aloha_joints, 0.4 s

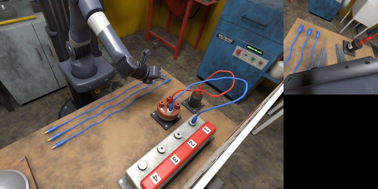R joints -2 30 91 63 62 24, 525 191 127, 17 79 -59, 77 27 58, 28. Torso joints 391. Base. Camera 886 -295 661, -47 48 -74, 66 75 7
[-0.033, 0.520, 1.590, 1.096, 1.086, 0.425, 0.26, 0.391, 0.000, 0.000, 0.000]

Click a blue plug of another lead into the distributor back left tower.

[-0.139, 0.554, 1.633, 1.171, 1.031, 0.694, 0.26, 0.391, 0.000, 0.000, 0.000]
